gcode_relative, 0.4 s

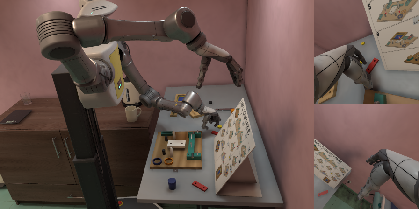R 535 -412 555, 0 0 -100, 100 0 0, 104, tips 9 -10 133, 25 112 135, 7 113 135, -11 113 131. L 580 99 55, 0 -1 -100, -92 -40 0, 22, tips 15 -24 123, 17 -77 123, 7 -47 80, -11 -44 71. Base. Camera 399 -1259 922, -7 89 -45, 99 3 -11

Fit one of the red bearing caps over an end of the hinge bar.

T1 G91 G1 X0.4 Y-0.1 Z-0.1
T2 G91 G1 X13.6 Y13.3 Z-17.4 A0.4 B-0.2 C23.1 S22.0
